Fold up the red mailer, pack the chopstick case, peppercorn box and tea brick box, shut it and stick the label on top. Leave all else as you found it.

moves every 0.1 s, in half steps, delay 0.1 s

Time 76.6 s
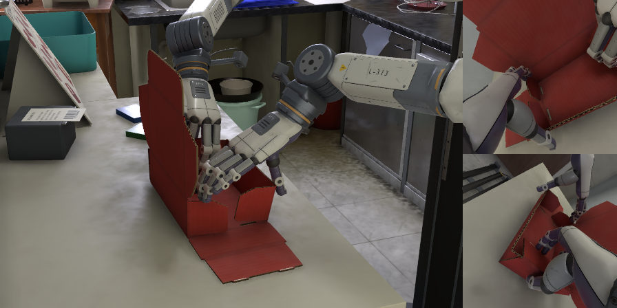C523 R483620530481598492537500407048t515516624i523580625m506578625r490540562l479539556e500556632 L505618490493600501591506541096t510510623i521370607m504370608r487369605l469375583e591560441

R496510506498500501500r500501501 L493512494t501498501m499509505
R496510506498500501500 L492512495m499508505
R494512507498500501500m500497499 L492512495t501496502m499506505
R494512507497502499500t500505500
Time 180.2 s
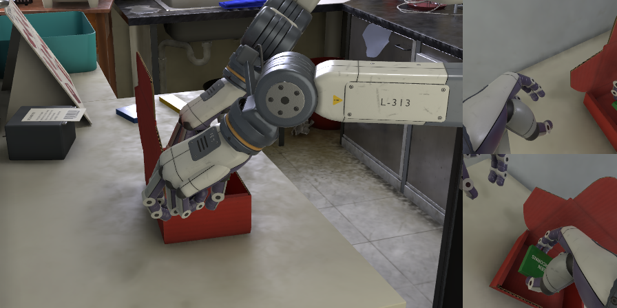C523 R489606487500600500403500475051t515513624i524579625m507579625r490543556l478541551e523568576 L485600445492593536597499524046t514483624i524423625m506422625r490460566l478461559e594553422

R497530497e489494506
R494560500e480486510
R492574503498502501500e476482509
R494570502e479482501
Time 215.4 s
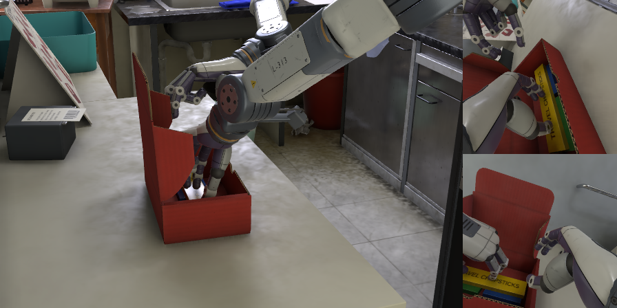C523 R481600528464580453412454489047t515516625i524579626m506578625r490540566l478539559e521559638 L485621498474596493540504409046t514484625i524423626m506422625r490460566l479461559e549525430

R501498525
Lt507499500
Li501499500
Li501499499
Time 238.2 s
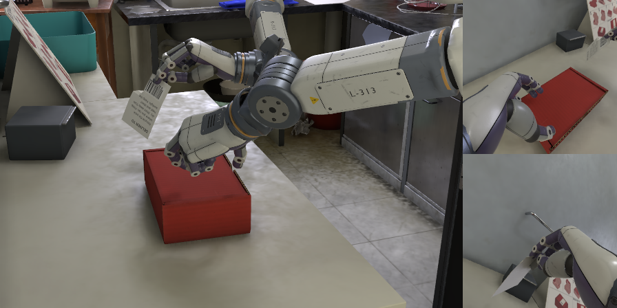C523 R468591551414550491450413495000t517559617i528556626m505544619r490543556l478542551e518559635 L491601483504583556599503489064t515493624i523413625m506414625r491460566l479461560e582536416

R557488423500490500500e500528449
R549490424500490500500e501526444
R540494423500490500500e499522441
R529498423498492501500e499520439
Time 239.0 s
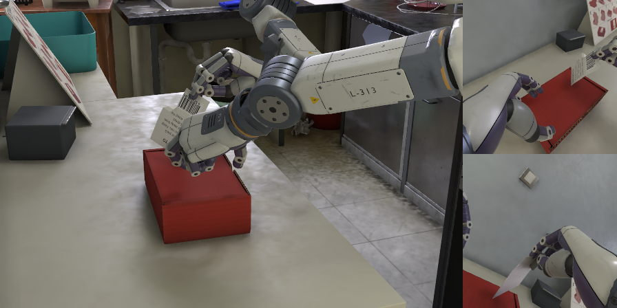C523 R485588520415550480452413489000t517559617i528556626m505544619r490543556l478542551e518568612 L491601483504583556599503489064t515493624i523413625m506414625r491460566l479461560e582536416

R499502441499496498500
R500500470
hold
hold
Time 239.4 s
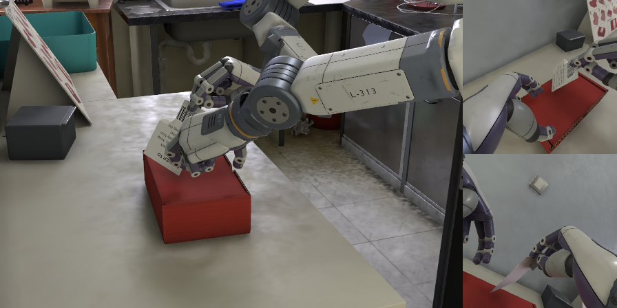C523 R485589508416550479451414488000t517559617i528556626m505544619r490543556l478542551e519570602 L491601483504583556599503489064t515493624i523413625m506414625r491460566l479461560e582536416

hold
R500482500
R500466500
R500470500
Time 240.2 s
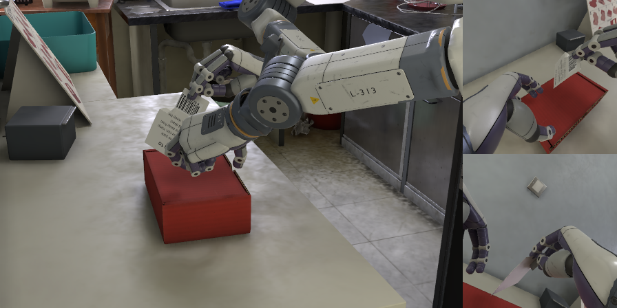C523 R485584508416550478451414488000t517559617i528556626m505544619r490543556l478542551e518569602 L491601483504583556599503489064t515493624i523413625m506414625r491460566l479461560e582536416

Rt495478508i497502499m501514507l501500500
Rt493463510i498504500
Ri498505500
Rt491462503i497503500m501515506
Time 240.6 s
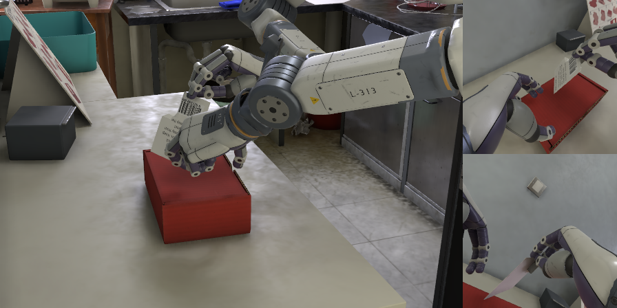C523 R485584508416550478451414488000t516546623i526557625m506551623r490543556l479542551e518569602 L491601483504583556599503489064t515493624i523413625m506414625r491460566l479461560e582536416

Rt495481500i497499500m500504503
Rt499506499i496498500m500498500
Rt504529496i497498500
Rt505528497m500495498
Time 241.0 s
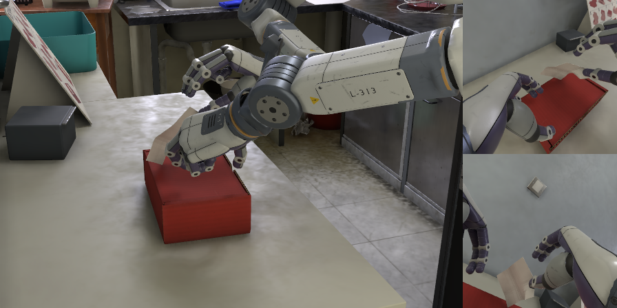C523 R485584508416550478451414488031t507514627i523559625m506561628r490543556l479542551e518569602 L491601483504583556599503489064t515493624i523413625m506414625r491460566l479461560e582536416

Rt503517497
hold
hold
hold
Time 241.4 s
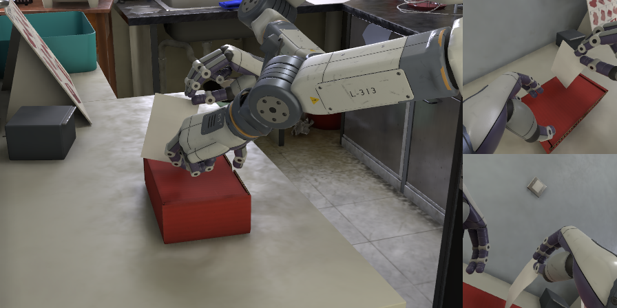C523 R485584508416550478451414488000t512542623i521558625m506556626r490543556l479542551e518569602 L491601483504583556599503489064t515493624i523413625m506414625r491460566l479461560e582536416

hold
hold
hold
hold
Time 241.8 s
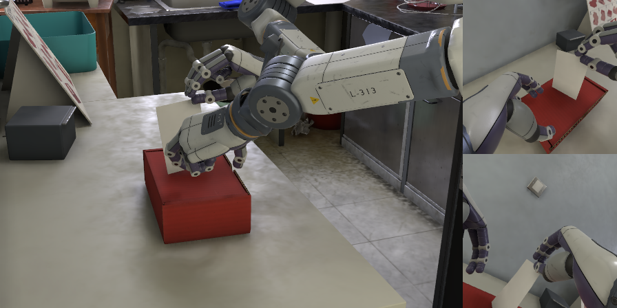C523 R485584508416550478451414488000t512542623i521558625m506556626r490543556l479542551e518569602 L491601483504583556599503489064t515493624i523413625m506414625r491460566l479461560e582536416

L490484508491520505500t500491500i500509500m500508500
L480466514483538513500t500487500i500513500m500512500
L473456519480546516500t500487500i500512500m500512500
L475458520480546514500t500489500i500512500m500512500
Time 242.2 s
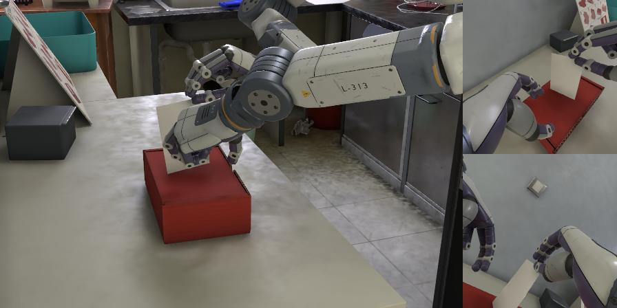C523 R485584508416550478451414488000t512542623i521558625m506556626r490543556l479542551e518569602 L489598484507586551597506477051t515486624i523421625m506420625r491460566l479461560e579536417

L477458519480546514500t500491500i500511500m500511500
L477456519480548514500t500492500i500504500m500505500
L477458519480548514500t500498500i500504500m500505500
L475458520480546516500t500497500m500502500
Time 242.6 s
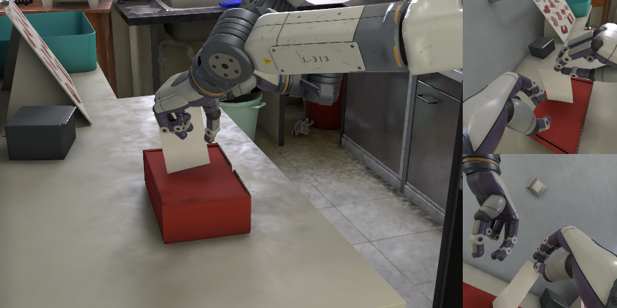C523 R485584508416550478451414488000t512542623i521558625m506556626r490543556l479542551e518569602 L485591487512592537586509450027t515475624i523433625m506433625r491460566l479461560e570534420

L477458519480546516500
L477460519480546514500t501489497i500506498m500505498r499500498l500500498e447474524
L479464523479544512500t500497500i500502500m500502500r499500500l500501500
L477468530481538511500t500493498i500504499m500504499r500500498l500500498
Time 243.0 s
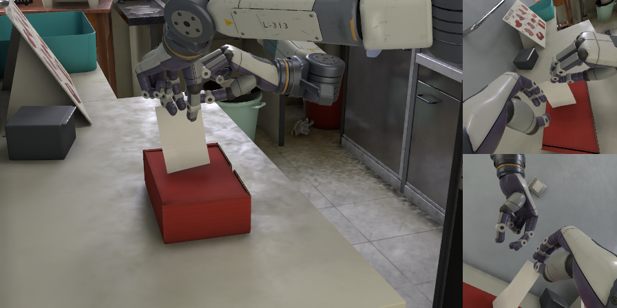C523 R485584508416550478451414488000t512542623i521558625m506556626r490543556l479542551e518569602 L480582491511598517561507421019t516470624i523436625m506436625r490460566l479461559e560531424

L476480543483528506500t499505501i500497501m500497501r500500501l500500501
L475494552488518502500t499504501
L475506560489508500500m500497501
L480512561490502497500
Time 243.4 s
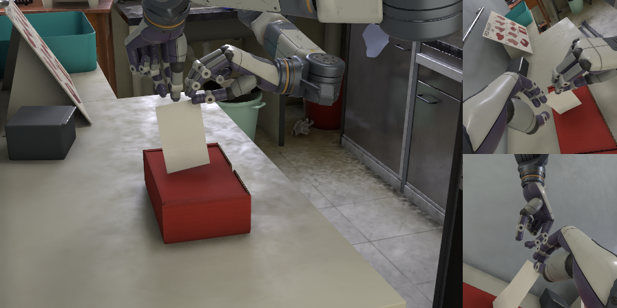C523 R485584508416550478451414488000t512542623i521558625m506556626r490543556l479542551e518569602 L475577498508600503543500409018t515469624i523437625m506437625r490460565l479461559e548528431

L494520547
L510528526
L518534508
L515530499e509510495
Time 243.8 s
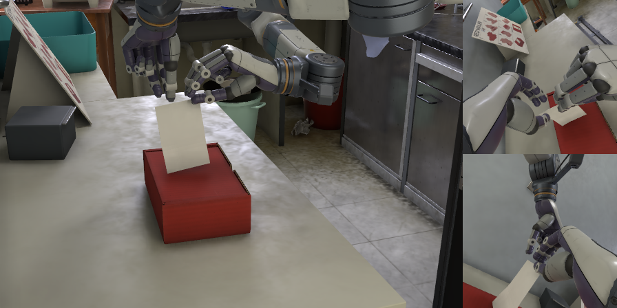C523 R485584509416550478451414488000t512542623i521558625m506556626r490543556l479542551e518569602 L473581507510600499541495409021t515471624i523436625m506435625r490460566l478461559e543529438

L509530497e507506495
L508526499
L504518500
L502506499
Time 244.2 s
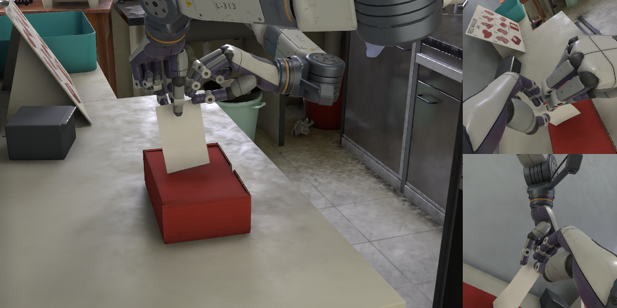C523 R485584508416550478451414488000t512542623i521558625m506556626r490543556l479542551e518569602 L476587507509600499542495409021t515471624i523436625m506436625r490460566l478461559e544531437

hold
hold
hold
Lt501492500i498507500m498508500
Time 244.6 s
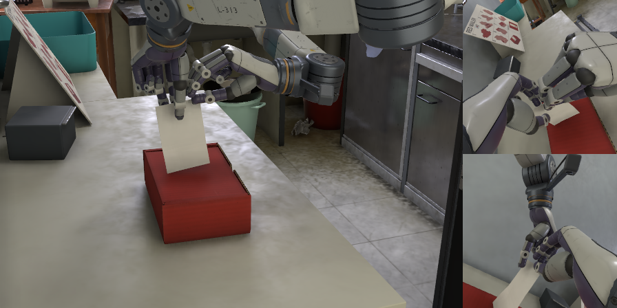C523 R485584508416550478451414488000t512542623i521558625m506556626r490543556l479542551e518569602 L476588507509600499542495409021t515471624i523436625m506436625r490460566l478461559e545531437

Lt503482497m498510498
Li498508499m499511497
Li499510497m500508496
Lt501493498m500507497
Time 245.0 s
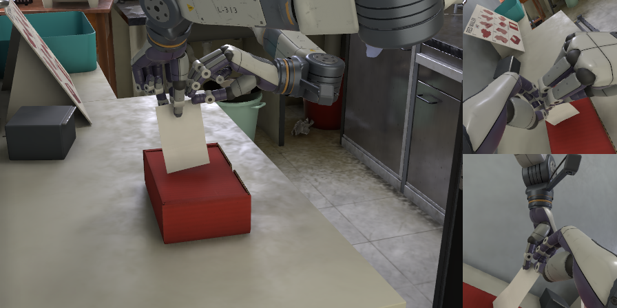C523 R485584508416550478451414488000t512542623i521558625m506556626r490543556l479542551e518569602 L476588507509600499542495409000t517458623i521442625m504444624r490460566l478461559e545531437

Lt500491497i499511496m500510496
Lt500487496i499511496m500510496
Lt500484494i499512496m501510496
Lt500481492i499512495
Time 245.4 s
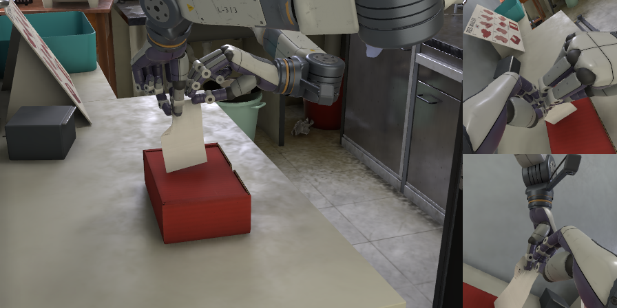C523 R485584508416550478451414488000t512543623i521558625m506556626r490543556l479542551e518569602 L476588507509600499542495409000t517457623i521445624m504452621r490460566l478461559e545531437

Lt500480490i498514494m501502498
Lt500479488m501498499
hold
Rm499501499
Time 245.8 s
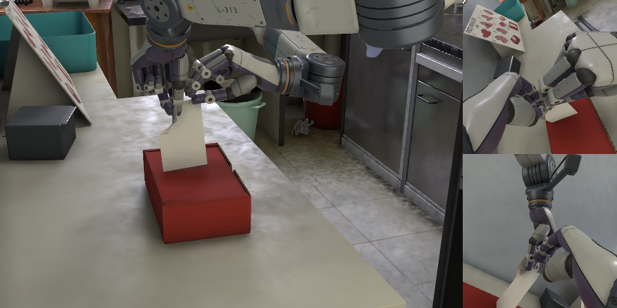C523 R485584508416550478451414488000t512542623i521558625m506556626r490543556l479542551e518569602 L476588507509600499542495409000t517455623i520445625m505454620r490460566l478461559e545531437

Rm498502499 Lt496498499i501511495m500486507
Li501514494m499486507
Lt495499500m498486507
Li499514493m498485505
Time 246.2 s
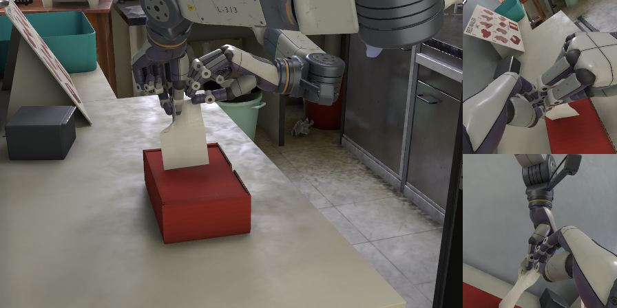C523 R485584508416550478451414488001t512542623i521558625m505558625r490543556l479542551e518569602 L476588507509600499542495409000t517455622i521445625m505445624r490460566l478461559e545531437

Lt500494498i498513493m500494502
Lt504490497i499511494m501502499
hold
Lt509492498i501495503m501508498
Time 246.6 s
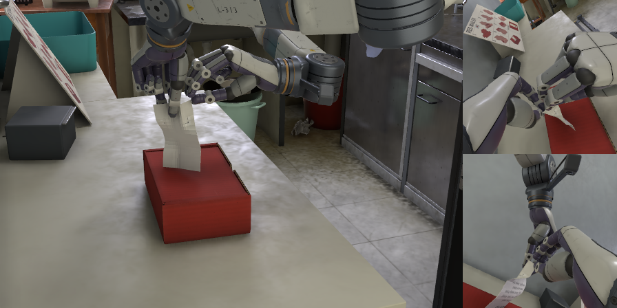C523 R485584508416550478451414488001t512542623i521558625m504558625r490543556l479542551e518569602 L476588507509600499542495409000t508458623i518454621m504434628r490460566l478461559e545531437

Lt512487495i501492504m501506498
Lt515483492i501490505m501509497
Lt516481489i503491503m501512495
Lt512482489i503500500m500513494
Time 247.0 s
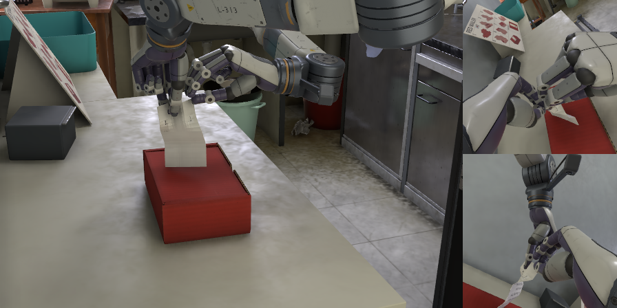C523 R485584508416550478451414488001t512542623i521558625m504558625r490543556l479542551e518569602 L476588507509600499542495409000t515454622i519445625m506440626r490460566l478461559e545531437

Lt507487492i502509497
R503500501t502493501i503504500m502505500r500497507l500498506
R515498505t503476501i503516500m502517500
R528494511t503466501i502522501m502526500r500498506 Lt494511507m500490505
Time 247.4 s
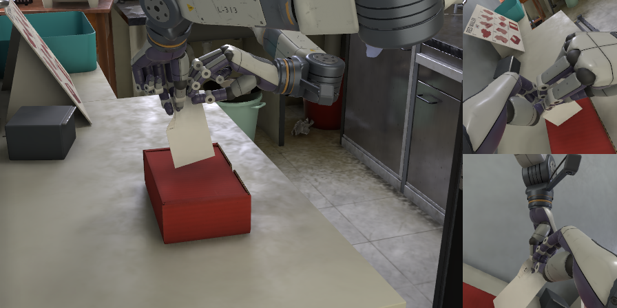C523 R485584508416550478451414488001t512542623i521558625m504558625r490543556l479542551e518569602 L476588507509600499542495409000t525445617i523437627m506452621r490460566l478461559e545531437

R535494515i501522500e503502509 Lt492511506
R531494520500498494500i500514500m500513500r500500502l500500502 Lt489512505
R518496536499492479500m500505500r500500502 Lt489510502i499508497
R504500552496484465500i500503500r500500502 Lt491505501i499507497
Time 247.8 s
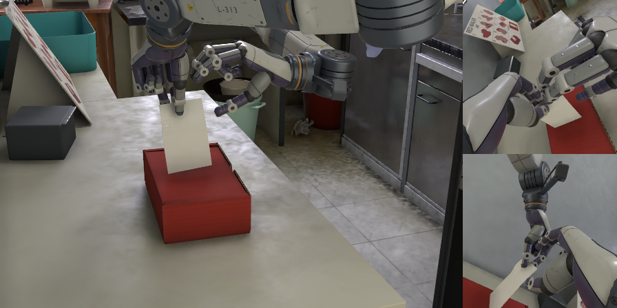C523 R491583511417551478450414488060t515509625i524583626m507584625r490540563l478540557e519569604 L476588507509600499542495409000t519457623i522446625m506443625r490460566l478461559e545531437

R492504565494478455500r500500502l500500501 Lt495499500i499507497
R483506570493474447500e481440622 Lt498495499i499505498
R477512564494472443500e479422623 Lt499496499
R473520553496470442500l501499501e483414611 Lt500498499
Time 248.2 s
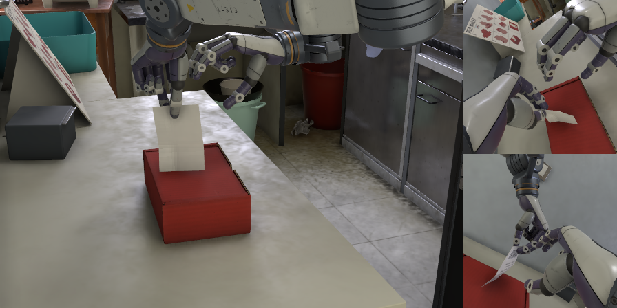C523 R491584523439572466429432481064t515507624i524586626m506586625r490540565l478540559e516563625 L476588507509600499542495409000t510461624i521453622m506442626r490460566l478461559e545531437

R470528541496468444500e489414596 Lm499500499
R468534533495466446500e490414576 Li500501499
R465540528494466445500e485416557 L500500500t500498500
R464542524494466445500e476416532 Lm500501500
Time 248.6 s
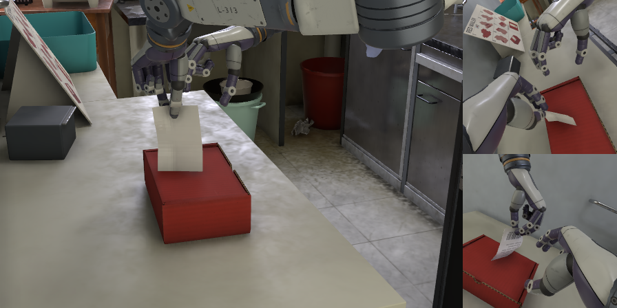C523 R487590531479587455414462465064t515507624i524586626m506586625r490540566l479539560e513546644 L476588507509600499542495409000t509461624i521454622m505442625r490460566l478461559e545531437

R465536520495468451500 Lt500499500
R468532516495472459500
R473528512496478465500
R480516510499488479500
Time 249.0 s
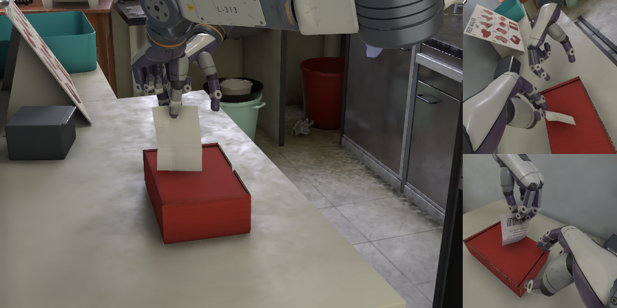C523 R482597535520586452416490447064t515507624i524586626m506586625r490540566l479539560e507530647 L476588507509600499542495409000t509461624i521454621m505442625r490460566l478461559e545531437

hold
hold
hold
Lt502497499i500498501
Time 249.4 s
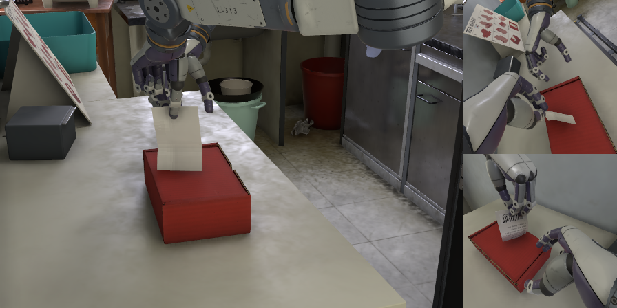C523 R480599536530583453418497443064t515507624i524586626m506586625r490540566l479539560e502522644 L476588507509600499542495409000t509461624i521454621m505442625r490460566l478461559e545531437

Lt505494499i501495503m498505500
Lt507491498m498507500
Lt508490497i501496502m499508499
Lt507490497i500497502
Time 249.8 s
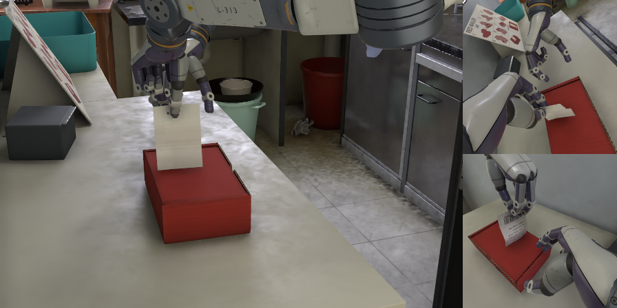C523 R480599536530583453418497443064t515507624i524586626m506586625r490540566l479539560e502522644 L476588507509600499542495409000t512459624i522448624m503445626r490460566l478461559e545531437

Li499500501m501504497
Lt503495498i499503500m501499498
hold
hold
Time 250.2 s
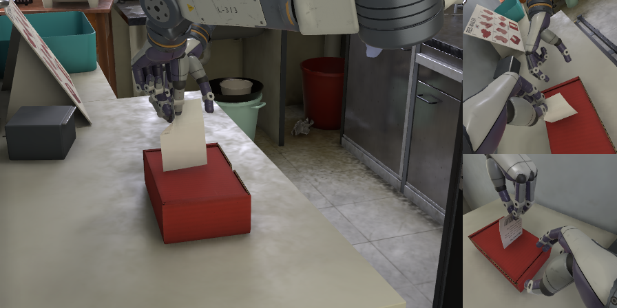C523 R480599536530583453418497443064t515507624i524586626m506586625r490540566l479539560e502522644 L476588507509600499542495409000t518454622i522443627m504449624r490460566l478461559e545531437

Lt498509503m500494503
Lt496514504m500492504
Lt495517504
Lt495512502m500499500
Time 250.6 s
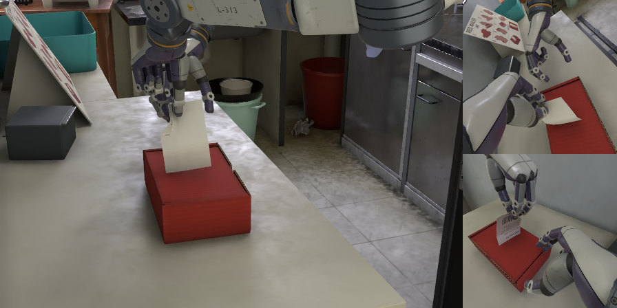C523 R480599536530583453418497443064t515507624i524586626m506586625r490540566l479539560e502522644 L476588507509600499542495409002t517461625i522446626m504442626r490460566l478461559e545531437

Lt498502499m500504498
Lt500490497
Lt503478493
Lt505473490
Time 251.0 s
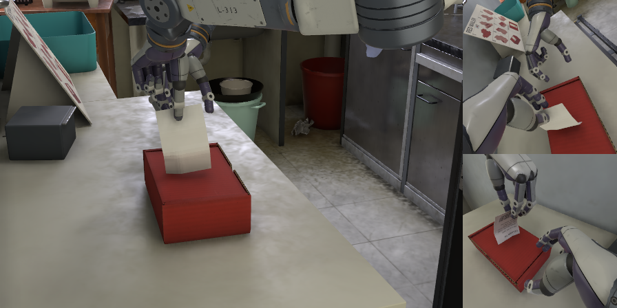C523 R480599536530583453418497443064t515507624i524586626m506586625r490540566l479539560e502522644 L476588507509600499542495409008t513468625i522447626m504443626r490460566l478461559e545531437

Lt505475489
Lt499490496i500501500m500502499
Lt496502501m500505498
Lt493517505m500508497
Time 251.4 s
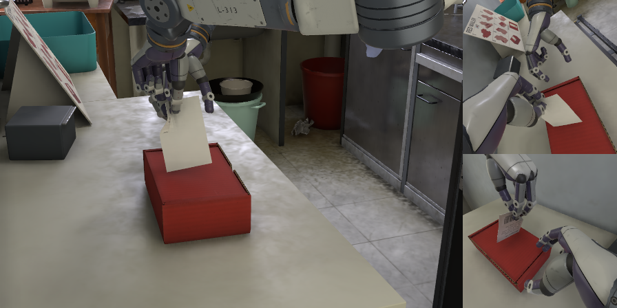C523 R480599536530583453418497443064t515507624i524586626m506586625r490540566l479539560e502522644 L476588507509600499542495409000t516450620i523441628m504441626r490460566l478461559e545531437

Lt491529506m501510496
Lt490536504m501509495
Lt493527501
Lt503495499m500497501
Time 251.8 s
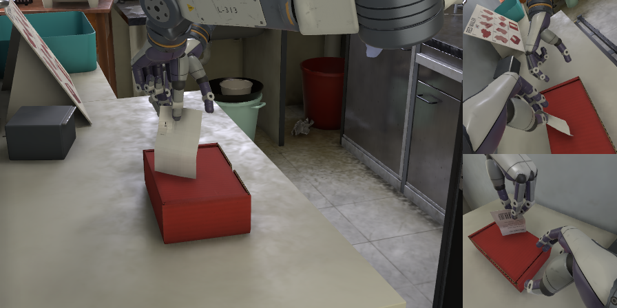C523 R480599536530583453418497443064t515507624i524586626m506586625r490540566l479539560e502522644 L476588507509600499542495409013t508476626i522446627m504451623r490460566l478461559e545531437

Lt507478499m500493504
Lt507475498
Lt504484498m500496502
Lt502492498
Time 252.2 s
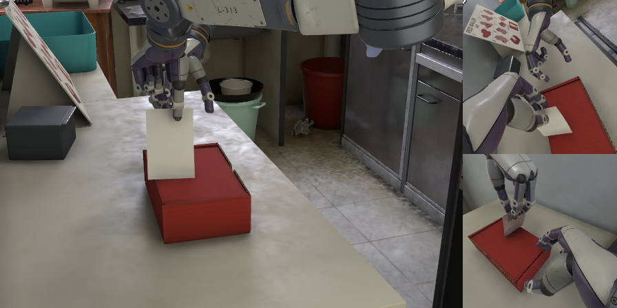C523 R480599536530583453418497443064t515507624i524586626m506586625r490540566l479539560e502522644 L476588507509600499542495409010t511471626i522446627m504447624r490460566l478461559e545531437

hold
hold
hold
Lt500499500
